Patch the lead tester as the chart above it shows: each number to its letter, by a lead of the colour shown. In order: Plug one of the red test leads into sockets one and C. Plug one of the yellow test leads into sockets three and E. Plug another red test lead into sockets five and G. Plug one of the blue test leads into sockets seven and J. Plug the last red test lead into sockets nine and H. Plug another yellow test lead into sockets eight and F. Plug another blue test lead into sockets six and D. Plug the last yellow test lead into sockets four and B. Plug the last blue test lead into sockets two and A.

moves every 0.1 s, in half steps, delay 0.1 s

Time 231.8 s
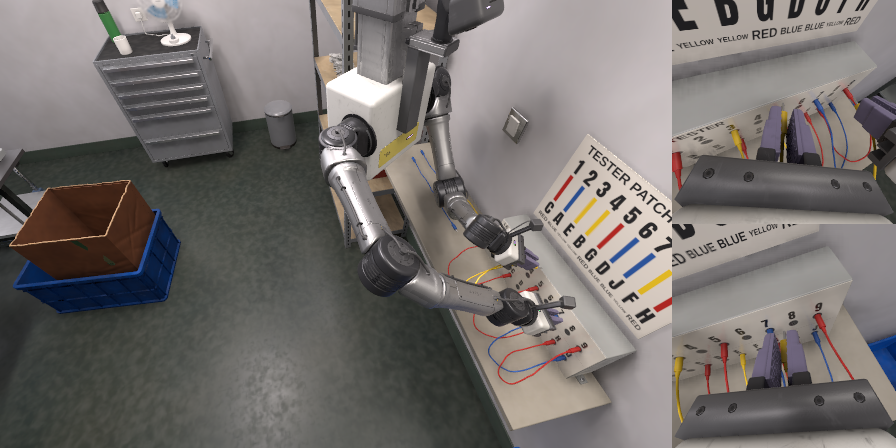C550 R637703333588547509510500400011e525643339 L633694368584547471467500405011e597707455

R537564488500490500500 L497510442498508500500e527462469
R528554499500498500500 L497508456e519468474
R516536502 L497504472e514476482
R508518499 L498500484500502500500
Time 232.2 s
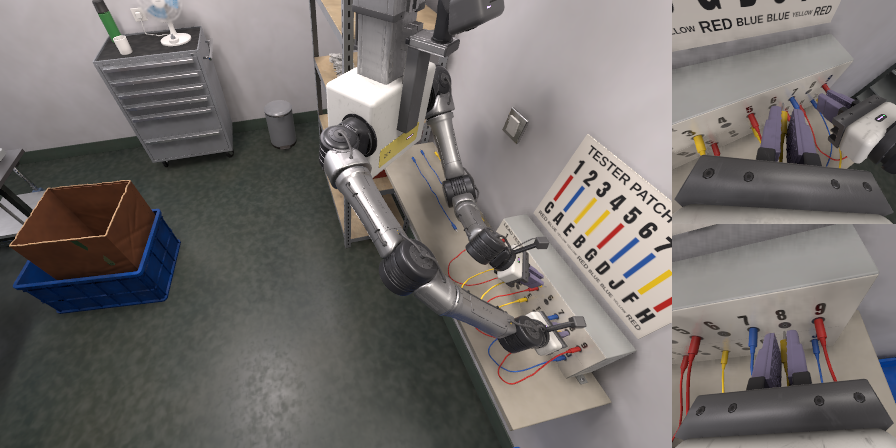C550 R644715329586547520523500403011e536655345 L632696356582547467463500407011e602699448

L499500494
hold
hold
hold
hold
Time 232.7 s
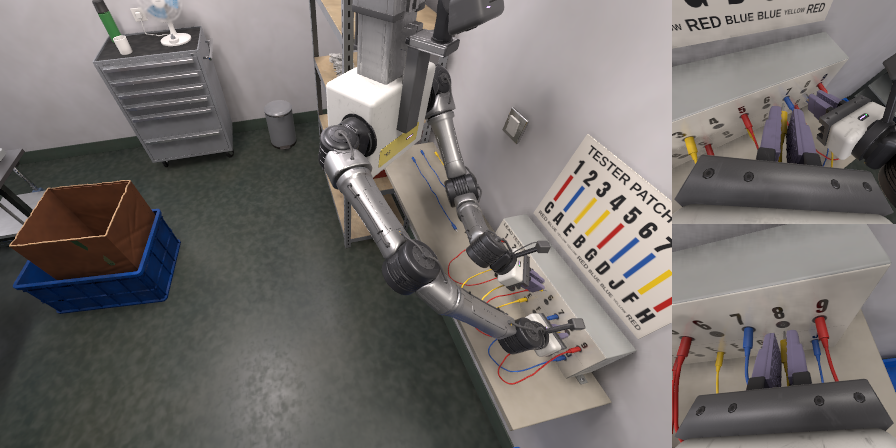C550 R645717329586547520523500403011e538657346 L631696354582547466462500407011e603697447

R506500503
R513500507
R515500506
R514500502500502498500
R515500504
